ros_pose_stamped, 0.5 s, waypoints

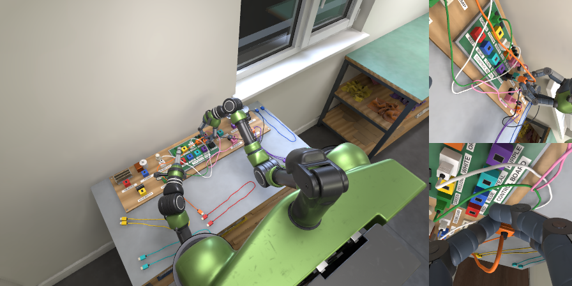R 678 -144 943, -9 44 -89, -86 -48 -15, 0, tips 0 -8 144, 12 -1 143, -12 17 147. L 564 69 1027, 69 -37 -62, 44 -47 77, 126, tips 0 76 145, 12 -74 147, -12 -74 146. Base. Camera -46 273 1995, 51 -33 -79, -56 -83 -2
right_pose: {position: {x: 0.6780, y: -0.1438, z: 0.9435}, orientation: {x: -0.846, y: 0.479, z: 0.151, w: 0.176}}
right_gripper: {position: 0.0000}
right_thumb: {thumb_x: 0.0000, thumb_y: -0.0077, thumb_z: 0.1442}
right_index: {index_x: 0.0115, index_y: -0.0015, index_z: 0.1425}
right_middle: {middle_x: -0.0115, middle_y: 0.0168, middle_z: 0.1471}
left_pose: {position: {x: 0.5639, y: 0.0687, z: 1.0275}, orientation: {x: 0.816, y: 0.381, z: 0.258, w: 0.349}}
left_gripper: {position: 0.1261}
left_thumb: {thumb_x: 0.0000, thumb_y: 0.0756, thumb_z: 0.1452}
left_index: {index_x: 0.0115, index_y: -0.0737, index_z: 0.1465}
left_middle: {middle_x: -0.0115, middle_y: -0.0737, middle_z: 0.1465}
base: {forward: 0.0000, left: 0.0000, turn_left: 0.000}

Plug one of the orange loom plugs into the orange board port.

right_pose: {position: {x: 0.7624, y: -0.1491, z: 0.9012}, orientation: {x: -0.839, y: 0.493, z: 0.148, w: 0.175}}
right_thumb: {thumb_x: 0.0000, thumb_y: 0.0213, thumb_z: 0.1257}
right_index: {index_x: 0.0115, index_y: -0.0197, index_z: 0.1310}
right_middle: {middle_x: -0.0115, middle_y: -0.0197, middle_z: 0.1250}
left_pose: {position: {x: 0.5637, y: 0.0688, z: 1.0276}, orientation: {x: 0.816, y: 0.381, z: 0.258, w: 0.350}}
left_gripper: {position: 0.1259}
left_thumb: {thumb_x: 0.0000, thumb_y: 0.0755, thumb_z: 0.1452}
left_index: {index_x: 0.0115, index_y: -0.0736, index_z: 0.1466}
left_middle: {middle_x: -0.0115, middle_y: -0.0742, middle_z: 0.1464}
